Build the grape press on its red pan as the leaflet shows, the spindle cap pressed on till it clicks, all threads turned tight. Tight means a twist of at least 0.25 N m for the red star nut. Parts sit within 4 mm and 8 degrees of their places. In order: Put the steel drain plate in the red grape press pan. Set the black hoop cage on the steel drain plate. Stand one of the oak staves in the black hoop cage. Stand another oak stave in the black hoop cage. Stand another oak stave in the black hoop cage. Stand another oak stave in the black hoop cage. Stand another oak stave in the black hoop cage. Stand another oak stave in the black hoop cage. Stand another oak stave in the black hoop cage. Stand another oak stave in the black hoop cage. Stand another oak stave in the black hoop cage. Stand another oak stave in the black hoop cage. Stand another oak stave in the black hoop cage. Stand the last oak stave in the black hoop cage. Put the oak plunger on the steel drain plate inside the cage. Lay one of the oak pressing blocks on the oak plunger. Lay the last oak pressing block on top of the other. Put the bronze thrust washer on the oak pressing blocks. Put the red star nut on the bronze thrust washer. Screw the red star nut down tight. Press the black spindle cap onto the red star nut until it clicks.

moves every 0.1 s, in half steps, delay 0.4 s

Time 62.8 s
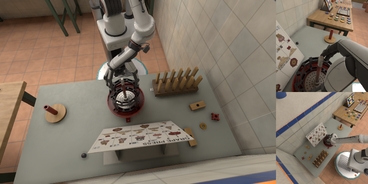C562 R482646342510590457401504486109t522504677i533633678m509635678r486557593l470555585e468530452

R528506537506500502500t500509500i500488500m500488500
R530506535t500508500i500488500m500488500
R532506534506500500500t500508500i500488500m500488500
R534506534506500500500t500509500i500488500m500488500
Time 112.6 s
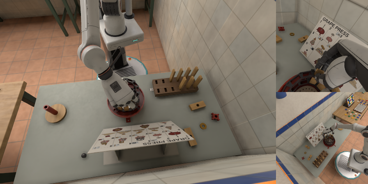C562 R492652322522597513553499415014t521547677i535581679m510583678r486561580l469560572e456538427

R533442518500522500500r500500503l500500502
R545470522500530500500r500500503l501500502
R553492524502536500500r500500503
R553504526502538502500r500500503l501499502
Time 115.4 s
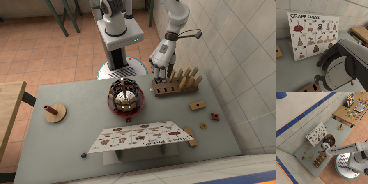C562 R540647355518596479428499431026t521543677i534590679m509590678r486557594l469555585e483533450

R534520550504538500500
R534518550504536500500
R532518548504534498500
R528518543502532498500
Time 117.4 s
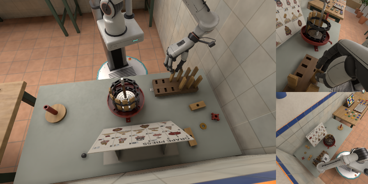C562 R556663378503597474401500487009t522550677i534580678m509581678r486557594l469555585e509549445

Ri497487495r500500496l501501496
R498492500t503526490m499487494r500500496l501501497
R498470500r500501496l501501497
R498452500r500501496l500501497
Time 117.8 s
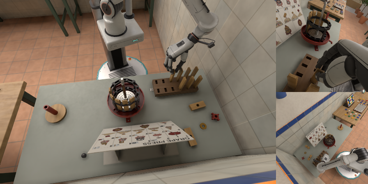C562 R556663378504597474401500487006t522552676i534580678m509580678r486557591l470556582e509549445

R494446498
R485446487502504500500r499501496l500501497
R465448472500510500500
R448448458500514500500r499501497l500501497
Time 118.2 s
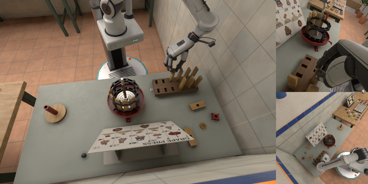C562 R556660378504597474401500487006t522553676i533580678m509579678r486557586l470557578e507548445

R436450449500516500500
R432452445500518500500i498486495r500502498
R431454443500520502500
R429454441500520502500
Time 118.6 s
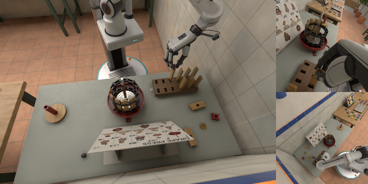C562 R551647374503597474400501491005t522553676i533580678m509579678r486558582l469559574e500543445

R429458443498518502500
R427458443498518502500
R429458441500520502500
R429456439500520502500
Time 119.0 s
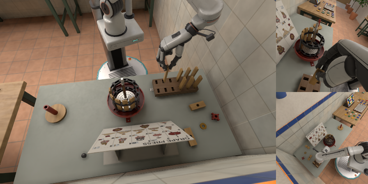C562 R536636362500597475400501505005t522553676i534579678m509579678r486560580l469559572e493540441

R429458443498520502500
R429458443498520502500
R429458443498518502500
R436464447498516502500
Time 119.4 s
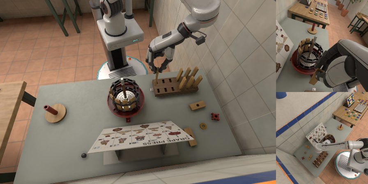C562 R520626349496597476402501519005t522553676i534579678m509579678r486560580l469559572e488540436

R446470455498514502500
R463480470500510500500
R483490487
hold
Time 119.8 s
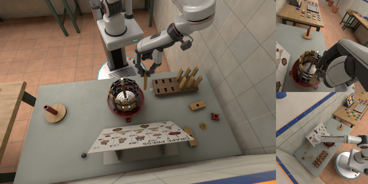C562 R505616337492597476405501533005t522553676i534579678m509579678r486560580l469559572e484542430

R500502502498500502500
hold
hold
R498520500500500504500
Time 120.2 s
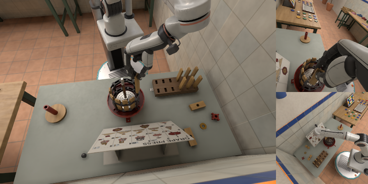C562 R498612332491597477408501538005t522553676i534579678m509579678r486560580l469559572e483544427

R498540500500502508500
R498550500
R500546500
R498546502
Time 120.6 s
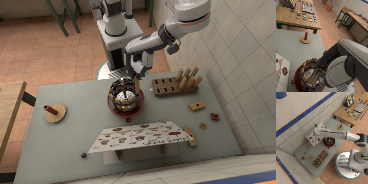C562 R498613332490597476408500538005t522553676i534579678m509579678r486560580l469559572e484544426

R498548502500500500500
R498564502
R498584502
R498590502
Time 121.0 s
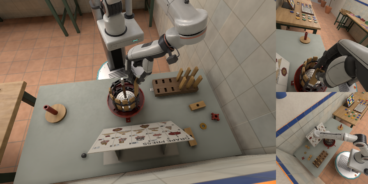C562 R498623331487596476408497539005t522553676i534579678m509579678r486560580l469559572e486546424

R498580502
R500566502
R500552502
R498528502
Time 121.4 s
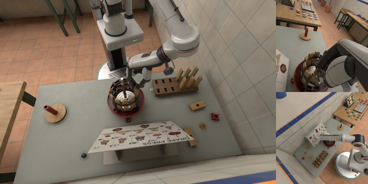C562 R497638332486596477408497539005t522553676i534579678m509579678r486560580l469559572e488549421

R498508502
Ri496486494r500501499
hold
hold
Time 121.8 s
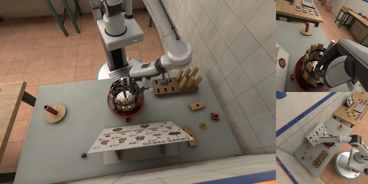C562 R498652331486596476408497539005t522553676i534579678m509579678r486560580l469559572e489552419

hold
R498500502
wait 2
Rt502513496i499493498m500494498
R498502502t500499500i500499500m500499500
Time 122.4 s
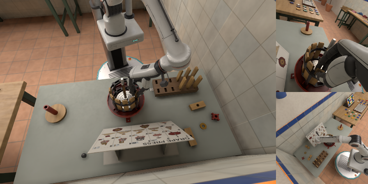C562 R498652332487596476408497539005t521553676i533579678m509579678r486561579l469559572e489552419

Ri500501500m500501500
Rt500499500i500502500m500502500
Rt500499500i500502500
Rt500498500i500503500m500503500
R498500502t500493500i500507500m500508500r500498505l500498504
R498482502i500507500
R500462500t500496500r500496506l501498508
R506454502r500498508
R516464507500496500500l500500504
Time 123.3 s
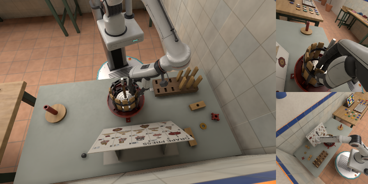C562 R497652332487596476408497539014t521548677i533583678m509583678r486561579l469559572e489552419

R537478518500492500500r500501505l500500502
R563490529500488500500r500500503l500500502
R580500536500484500500
R586506540500480500500l501499502
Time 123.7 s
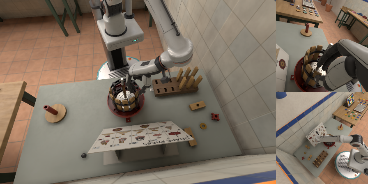C562 R498644332487596476408497539025t521543677i534589678m509589678r486557589l469556581e488549422

R590512542500480498500
R590514540500480498500r500500501
R590516540500480498500
R588516540500480498500
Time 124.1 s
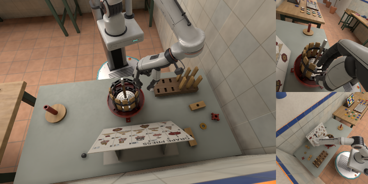C562 R513642338489596475404497529025t521543677i534589678m509590678r486557593l469556583e494549426

R588516540500480498500
R588514540500480496500
R588516540500482496500
R588518540500482498500
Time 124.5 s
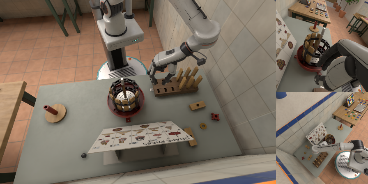C562 R533645347493596474401497514025t521543677i534589678m509590678r486557594l470555584e502551431

R588522538500480498500
R582522536500480496500
R563524529500486496500
R543524520500490498500
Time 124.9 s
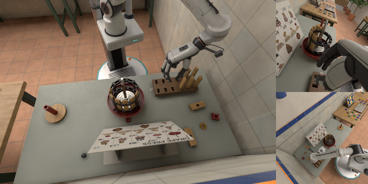C562 R553648355498596473400498500025t521543677i534589678m509590678r486557594l470555584e510555434

R520518509502494498500
hold
hold
R498500500
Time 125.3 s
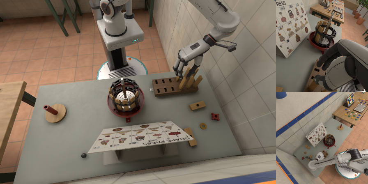C562 R569653362501596473401498489025t521543677i534589678m509590678r486557594l470555584e517561437

R498502500t500503500i500498500m500497500
R498516500500500498500t500505500i500495500m500494500
R496532498t500505500i500495500m500494500
R496540498t500505500i500495500m500494499
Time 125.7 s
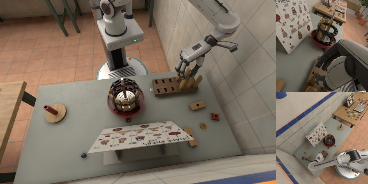C562 R571654363502596474401499487025t521543677i534589678m509590678r486557594l470555584e517561437

R496538500t500504500i500495500m500494499
R498524502500500498500t500504500i500495500m500494500
Rt499500500i500494500m500495500
Rt500505499i500498499m500499499
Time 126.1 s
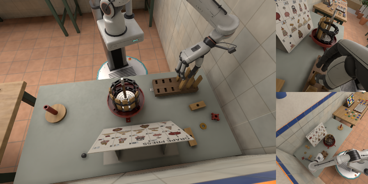C562 R571659362503596474401500487015t521548677i534584678m509583678r486557594l470555584e518562436

Rt501516495i499494498m500495497r499501497l500500498
Rt503527491i498491496m499491495r500500496l501500496
Rt503528489i497488495m499488493r500500496l501501496
R498498500t503528490i497486495m499486493r500500496l501501496
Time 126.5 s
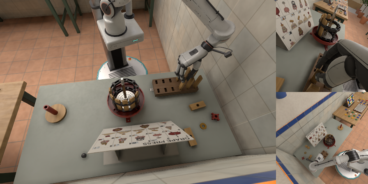C562 R571663362504596474401500487009t521548677i534579679m509578679r486557594l470555584e519563436

R498478500t503527490r500500496l501501496
R498456500r500501496
R494446500r500501496l500501497
R488446497r499501496l500501497
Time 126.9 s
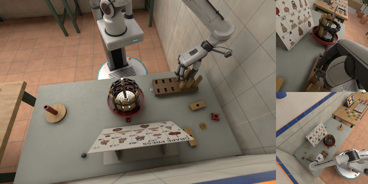C562 R571663362504596474401500487006t521553676i534579678m509579678r486557590l470556580e518563436

R466448490
R443446481t504527490r499501497l500501497
R423448476
R415450474r500502498l500501498
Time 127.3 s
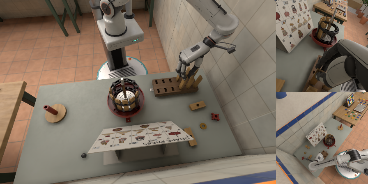C562 R570654362504596474401501487005t521552676i534579678m510579678r486557584l470558576e515559437

R411452474
R409454474
R409454474500502502500r499502499
R407454472
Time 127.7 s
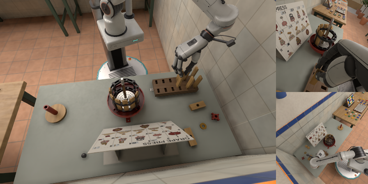C562 R557642358504596474401501486005t521552676i534579678m510579678r486558581l469559573e504548439

R409456472
R409456472
R409456472
R407454472
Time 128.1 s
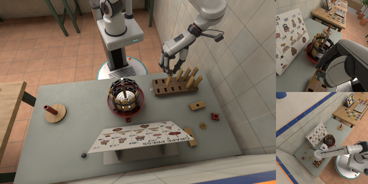C562 R538631353505597474401501487005t521552676i534579678m510579678r485560580l469559572e491539442

R409456474
R413458474
R427466477
R445474483
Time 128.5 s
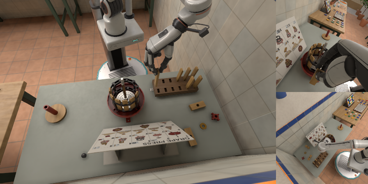C562 R518622347504597474401501487005t521552676i534579678m510579678r485561580l469559572e479533446

R468486491
hold
hold
hold
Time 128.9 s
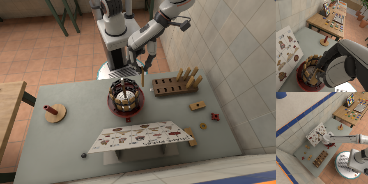C562 R501613342504597475401501487005t521552676i534579678m510579678r485561580l469559572e472531450

hold
hold
hold
R500502500
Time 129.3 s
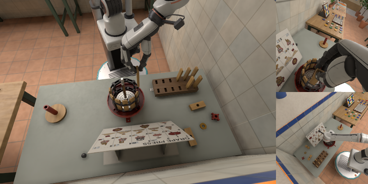C562 R498612341504597474401500487005t521552676i534579678m510579678r485561580l469559572e471531450

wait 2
R498524502498502502500
R498548504496502502500
R498556504
R498548504
R498546502500500500500
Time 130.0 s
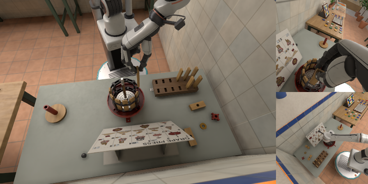C562 R499612341503596474401500487005t521552676i534579678m510579678r485561579l469559572e472531449

R498548502
R498566502t505527490m498485493
R498584500
R498588500
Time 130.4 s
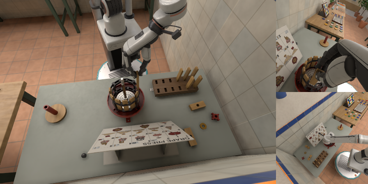C562 R498623341502596472401499488005t521552676i534579678m510579678r485561580l469559572e473532447

R498580502
R500566504
R500550502
R498528502
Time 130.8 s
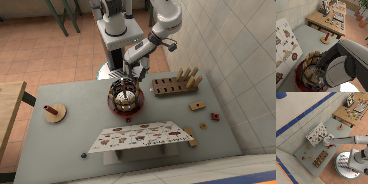C562 R498639341502596473401498488005t522552676i534579678m509579678r485561580l469559572e477534442

hold
hold
hold
Rt504521493i498490496m499490495
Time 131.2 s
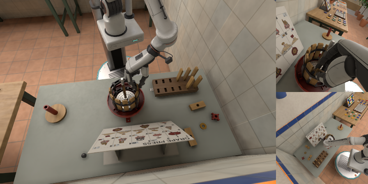C562 R498651341502596472401499488005t522552677i534579678m509578678r485561580l469559572e480536438

R498504500t501507498i499496499m500496499
Rt500499500i500501500m500501500
Rt500499500
Rt500499500i500502500m500502500
Rt500499500i500503500m500502500
R500498500t500495500i500507500m500507500r500499502l500499502
R500476500t500491500i500508500m500509500r501496505
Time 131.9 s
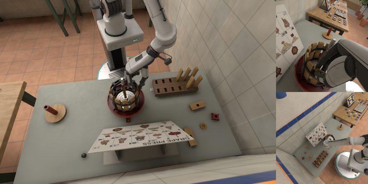C562 R498652341502596472401499488009t522550677i534580679m509580678r485561580l469559572e480536438

R502452502t500494500r500497509l501497507
R512438509t500499500m500503500r500499506l501499504
R529440515r500500504l501498507
R555460531r500500503l501499506
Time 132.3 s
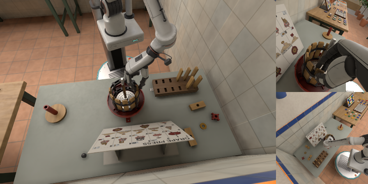C562 R498651341502596473401499488018t521546677i534585678m509585678r485560581l468559573e479536439

R580484546r500499504
R592508552r500500503
R596520553r500500503
R596528555l500500501
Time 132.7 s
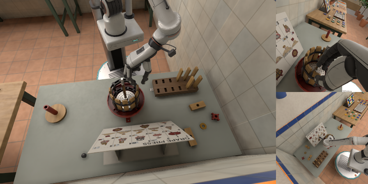C562 R503638343502596472401499488025t521543677i534590678m509590678r486557589l469556581e478534444

R596532555502498498500
R594534554
R592534552l501500500
R594534554
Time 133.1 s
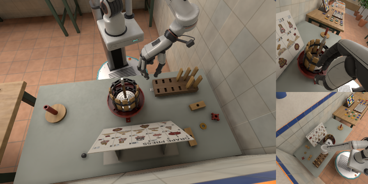C562 R522639354502596472401498488025t521543677i534589678m509590678r486557593l470556584e487537444

R594534554
R594534552
R590532550
R576528544502498496500
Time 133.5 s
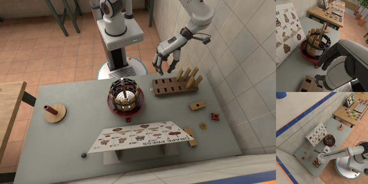C562 R543646365502596472401498488025t521543677i534589678m509590678r486557594l470556585e499543444

R557522533
R533514520
hold
hold
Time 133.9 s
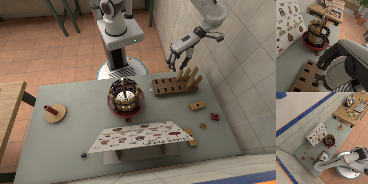C562 R563652376502596472401498488025t521543677i534589678m509590678r486557594l470556585e511551445

hold
hold
R496518500502500500500t500503500i499496500m500497500
R496534500t500506500i499493500m500495500
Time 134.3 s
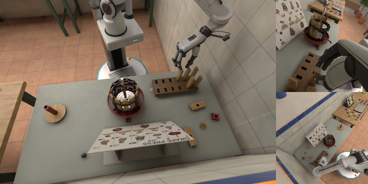C562 R569654380503596473401500487025t521543677i534589678m509590678r486557594l470556585e514553446

R496542500502500500500t500506500m500495500
R496538500t500506500i500493500m500494500
R496524500t500505500i500493500m500494500
Rt500505500i500493500m500494500
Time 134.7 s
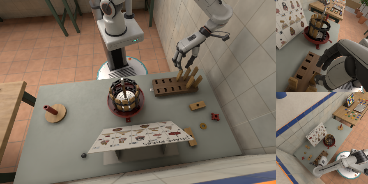C562 R569657380503597474401500487021t522545677i534587679m509588678r486557594l470556585e515554445

R500500502t500503499i500497499m500499499
Rt501513495i499494497m500496497r500500498l500500498
Rt502523491i498490495m499491495r500500496l500500496
Rt503529489i497486494m499487494r500500496l501500496
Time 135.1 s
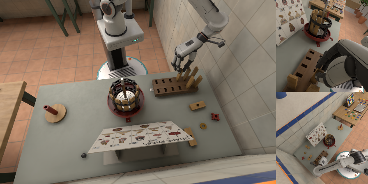C562 R569663380503597474401500487009t522550678i534579679m509581679r486557594l470556585e516556444

Rr500500496l501501496
Rt503527490r500500496l501501496
R498488500r500501496
R498464500r500501496l500501497
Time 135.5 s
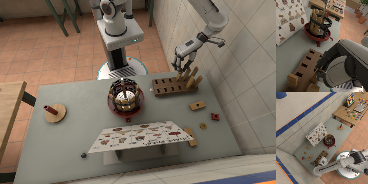C562 R569663380503597475401500487006t521552676i534579678m509581678r486557591l470556582e516556444

R496446498500498500500r500501496l500501497
R490444498500498500500
R472448489500496500500r499501497l500501497
R447448478500490500500
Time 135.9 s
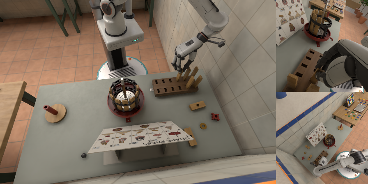C562 R569661380503597475401500487006t521553676i534578678m509581678r486557586l470557577e515554445

R425446468500486500500t504527490r500502498l500501498
R411446466500484500500
R410452464500482500500
R408454464500482502500r499502499
